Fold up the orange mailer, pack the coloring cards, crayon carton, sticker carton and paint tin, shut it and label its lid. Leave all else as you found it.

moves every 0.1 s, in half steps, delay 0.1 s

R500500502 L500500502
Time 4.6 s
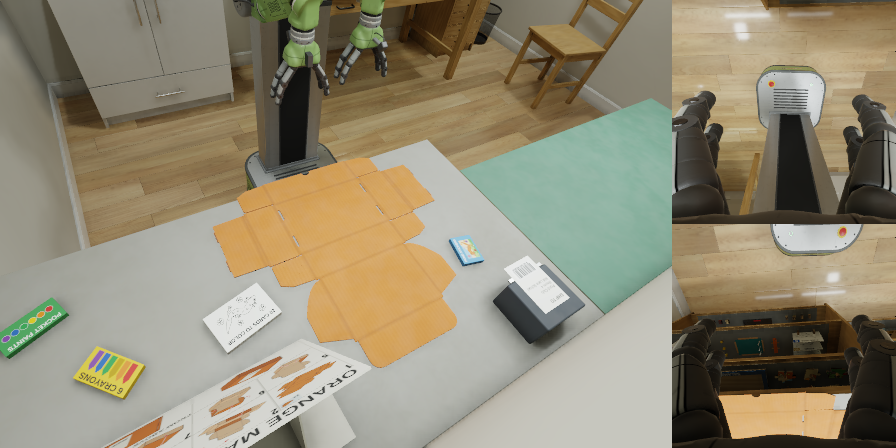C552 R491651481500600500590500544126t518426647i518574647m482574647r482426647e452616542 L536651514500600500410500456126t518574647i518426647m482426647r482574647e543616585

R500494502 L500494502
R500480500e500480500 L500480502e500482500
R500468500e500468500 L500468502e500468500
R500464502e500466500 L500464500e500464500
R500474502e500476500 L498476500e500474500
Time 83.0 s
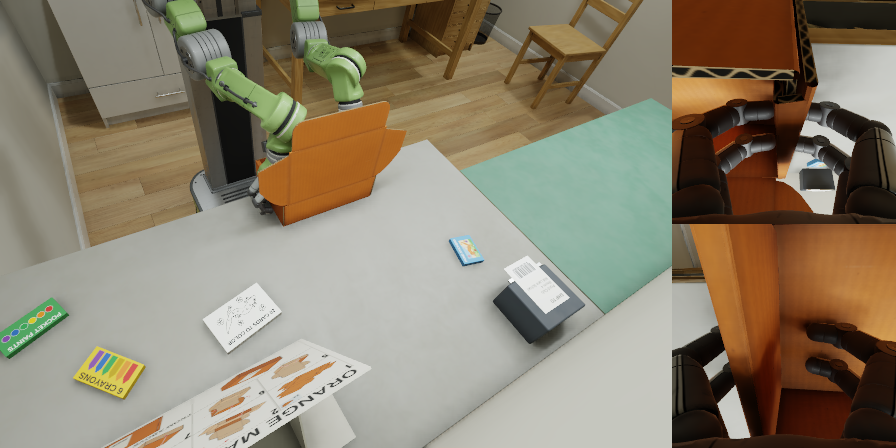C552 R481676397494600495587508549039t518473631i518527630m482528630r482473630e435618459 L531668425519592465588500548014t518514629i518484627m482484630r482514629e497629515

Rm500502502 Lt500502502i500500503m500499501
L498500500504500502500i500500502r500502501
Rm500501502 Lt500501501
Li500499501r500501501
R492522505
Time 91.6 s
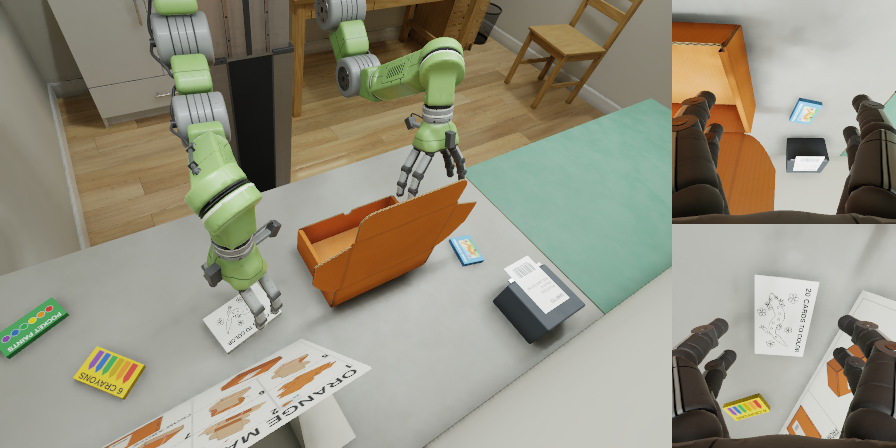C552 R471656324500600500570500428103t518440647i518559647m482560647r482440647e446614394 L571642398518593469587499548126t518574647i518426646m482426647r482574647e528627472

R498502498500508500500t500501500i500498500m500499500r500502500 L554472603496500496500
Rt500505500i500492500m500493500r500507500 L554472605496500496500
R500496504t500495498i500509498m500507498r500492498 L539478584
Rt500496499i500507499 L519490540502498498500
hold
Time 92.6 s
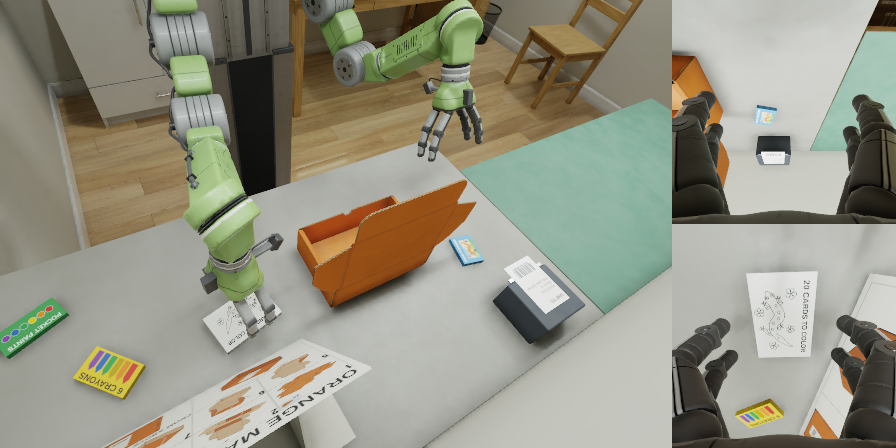C552 R470663324500600500567501426102t518440646i518559647m482559647r482441646e446617395 L582637419521592467587498549126t518574647i518426646m482426647r482574647e527626483

R496566500
R498540500
R498516502
hold
Rt500506500i500494500m500494500r500506500
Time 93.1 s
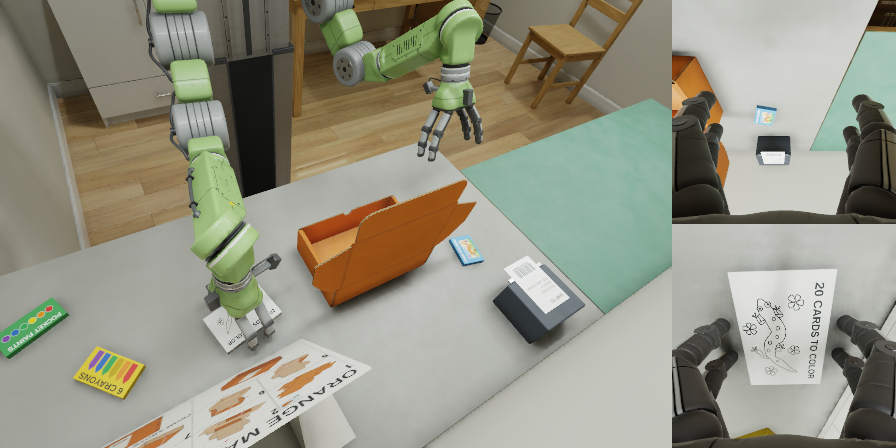C552 R470673323500600500567500426103t518440646i518560647m482560647r482441646e445620396 L582637419521592467587498549126t518574647i518426646m482426647r482574647e527626483

Rt500512500i500488500m500489500r500512500
Rt500512500i500488500m500488500r500513500
Rt500508500i500495500m500495500r500506500
Rt500504500i500494500m500495500r500505500
Rt500495500i500494500m500494500r500506500
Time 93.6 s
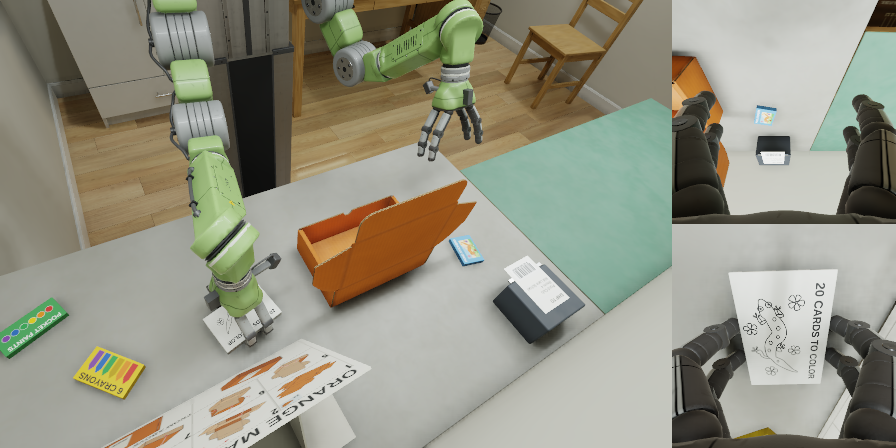C552 R470673323500600500567500426083t518452646i518550646m482550646r482451646e445620396 L582637419521592467587498549126t518574647i518426646m482426647r482574647e527626483

Rt500501501i500485500m500485500r500515500
Rt500508501i500478499m500478499r500522499
Rt500511500i500478498m500478498r500524498
hold
Rt500509500
hold
Ri500480499
R498492502m500480499
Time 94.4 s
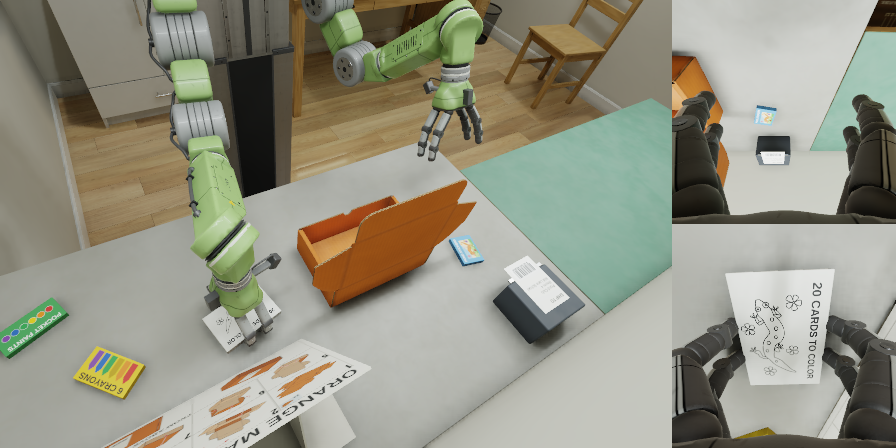C552 R470673323500600500567500426080t518451647i518547646m482547646r482451646e445620396 L582637419521592467587498549126t518574647i518426646m482426647r482574647e527626483

R498478502
R500454502
R500432502
R518428520500492500500
R548442550500478500500
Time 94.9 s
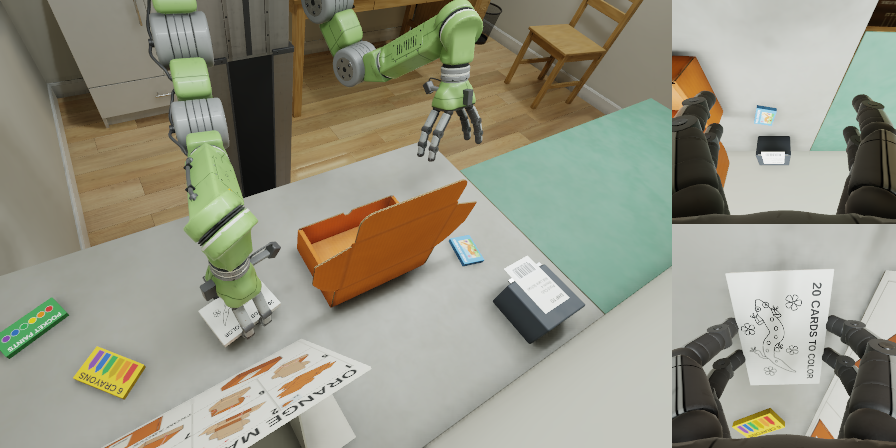C552 R470662324500600499568499426080t518450647i518546647m482547647r482451646e445617395 L582637419521592467587498549126t518574647i518426646m482426647r482574647e527626483

R572454572500468500500
R582458579502464502500
R586464577502458502500
R588470574502454500500
R590474572502450500500
